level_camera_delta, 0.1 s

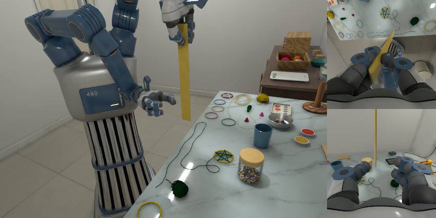R -23 315 655, 69 0 -72, -72 0 -69, 42, tips 0 -33 116, 15 32 117, -15 32 117. L 46 83 605, 16 96 23, -54 28 -79, 0, tips 0 8 115, 15 -10 120, -15 -10 120. Camera 555, -4 45 89, 100 8 0

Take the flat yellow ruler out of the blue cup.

R500500500500500500501t500500500i500500500m500500500 L485498496500492500500t500476476i500525481m500525481
